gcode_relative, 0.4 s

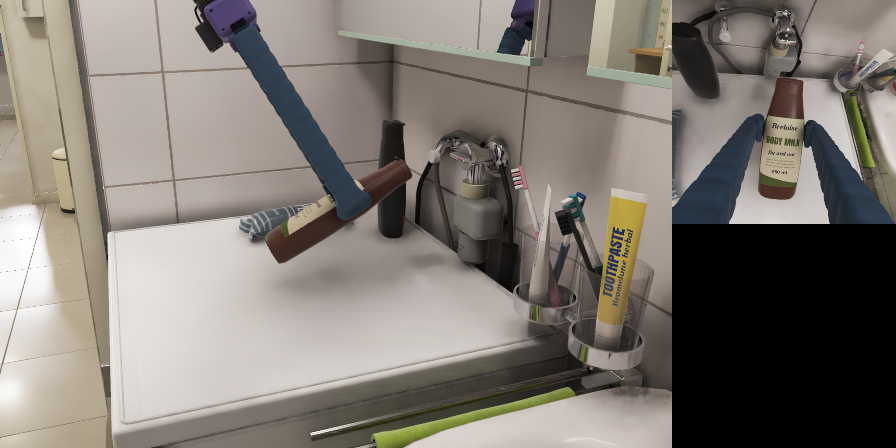R 503 -606 135, -26 -46 -85, -96 20 19, 76. Camera -309 -314 404, 89 -31 -34, -33 -94 -1

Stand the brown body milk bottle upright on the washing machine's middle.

G91 G1 X14.9 Y18.3 Z20.2 A-14.8 B3.9 C-3.1 S66.7
